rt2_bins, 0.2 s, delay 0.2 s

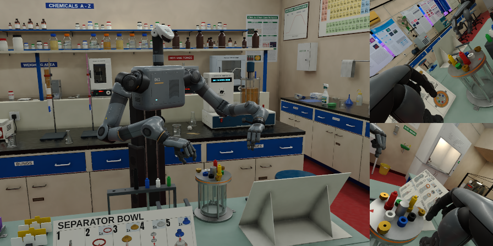R 535 -188 280, 23 29 -93, 85 40 34, 17, tips 17 23 123, 26 70 125, 6 44 74, -13 40 66. L 590 184 281, 17 -30 -94, -47 81 -35, 19, tips 16 -22 123, 26 -71 125, 6 -44 74, -13 -41 66. Base. Camera 1611 -1079 730, -76 62 -20, 63 77 -2

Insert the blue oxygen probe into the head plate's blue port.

0 105 101 119 118 137 114 209 128 128 128 128 128 128 128 128 128 128 128 128 128 128 128 128 128 128 205 128 128 128 128 128 128 128 128 128 128 128 128 128 128 128
